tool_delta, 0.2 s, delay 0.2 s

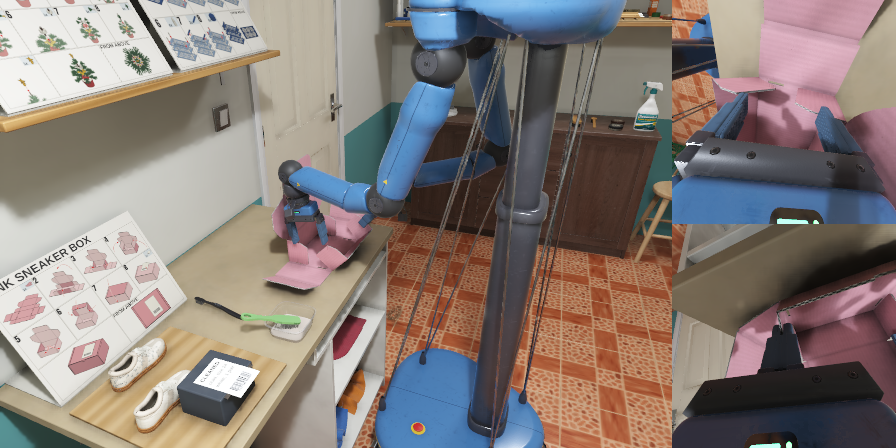R 72 730 1428, -55 80 24, -51 -10 -85, 2. L -105 705 1273, 19 98 -3, -89 18 42, 94. Base. Camera 807, -1 46 89, 100 3 0

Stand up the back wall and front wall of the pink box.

R491506506502517487498 L500500503501500500501 B500500500
